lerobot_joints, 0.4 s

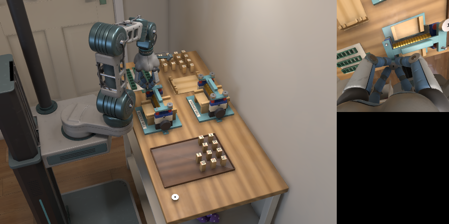R joints 31 -80 -8 128 0 61 -157, 376 114 151, 0 0 -100, -90 -44 0, 20, tips 0 -18 156, 20 0 156, 0 21 156, -19 0 156. Torso joints 585. Base. Camera 52 -1112 1141, 24 70 -68, 95 -32 0
{"j1.pos": 31.4, "j2.pos": -80.3, "j3.pos": -8.3, "j4.pos": 127.7, "j5.pos": -0.1, "j6.pos": 60.6, "j7.pos": -156.9, "grip.pos": 13, "thumb_x.pos": 0.0, "thumb_y.pos": -18.3, "thumb_z.pos": 156.4, "index_x.pos": 20.1, "index_y.pos": 0.0, "index_z.pos": 156.1, "middle_x.pos": 0.0, "middle_y.pos": 21.1, "middle_z.pos": 156.4, "ring_x.pos": -19.2, "ring_y.pos": 0.0, "ring_z.pos": 156.3, "t1.pos": 585.4, "forward.pos": 0.0, "left.pos": 0.0, "turn_left.pos": 0.0}

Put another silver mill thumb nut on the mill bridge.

{"j1.pos": 31.5, "j2.pos": -80.3, "j3.pos": -7.6, "j4.pos": 128.8, "j5.pos": -0.1, "j6.pos": 58.6, "j7.pos": -156.9, "grip.pos": 3, "thumb_x.pos": 0.0, "thumb_y.pos": -8.1, "thumb_z.pos": 151.5, "index_x.pos": 4.1, "index_y.pos": 2.0, "index_z.pos": 148.0, "middle_x.pos": 1.0, "middle_y.pos": 2.1, "middle_z.pos": 146.4, "ring_x.pos": -3.2, "ring_y.pos": 2.0, "ring_z.pos": 148.3, "t1.pos": 585.4, "forward.pos": 0.0, "left.pos": 0.0, "turn_left.pos": 0.0}
